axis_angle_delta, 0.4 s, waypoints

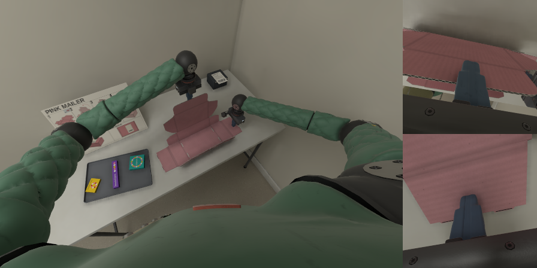R 675 -363 15, 0 -1 -100, 96 27 0, 0. L 712 -96 273, 1 0 -100, 28 -96 1, 0. Base. Camera 129 -19 881, 51 -12 -85, -23 -97 0

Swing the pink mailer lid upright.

right position: 0.0 0.1 -0.8; rotation: 0.12 -0.37 -0.92 0.3
left position: -9.5 -2.7 -1.0; rotation: -0.21 0.98 -0.02 0.6
base: 0.0 0.0 0.0
